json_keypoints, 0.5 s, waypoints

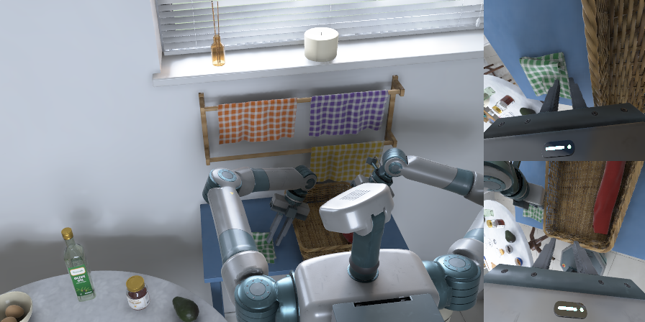R 519 -108 168, 1 50 -86, -1 -86 -50, 45. L 607 126 30, -18 44 -88, -11 -90 -42, 23. Base. Camera -752 311 1364, 81 -5 -58, -10 -99 -5
{"right": {"points": [518.1, -168.3, 271.6, 519.3, -79.7, 184.4, 518.9, -136.0, 151.5]}, "left": {"points": [629.1, 73.2, 136.1, 604.7, 106.1, 21.2, 609.4, 144.9, 39.5]}, "base": [0.0, 0.0, 0.000]}

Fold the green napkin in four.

{"right": {"points": [518.1, -168.1, 272.0, 519.3, -79.7, 184.5, 518.9, -136.1, 151.8]}, "left": {"points": [627.7, 80.0, 195.4, 603.5, 93.7, 76.4, 608.5, 137.6, 89.4]}}
